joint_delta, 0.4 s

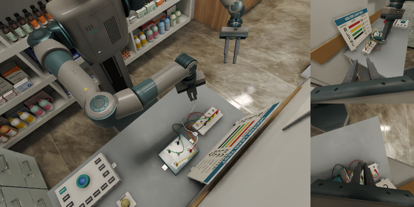R joints 86 3 -92 90 -100 78 -64, 582 148 146, 10 17 -98, 47 86 20, 11. L joints 77 86 -91 104 -46 37 -63, 586 423 197, 50 -65 -57, -79 -61 0, 34. Torso joints 732. Base. Camera 840 -233 874, -44 26 -86, 66 74 -11

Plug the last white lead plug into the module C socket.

R572478394529347534430490 L500500500500499500501500 B500500500
